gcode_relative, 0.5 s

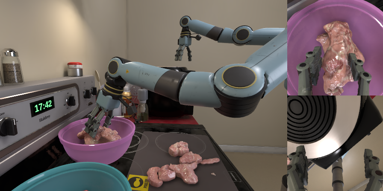R 620 5 1267, 0 0 -100, 0 -100 0, 104. L 504 658 1012, 30 25 -92, 33 -93 -14, 56. Camera 9 876 1235, 74 -64 -19, -65 -76 1

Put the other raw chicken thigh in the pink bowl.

T2 G91 G1 X-11.6 Y-9.7 Z49.6 A2.8 B0.5 C0.8 S103.7
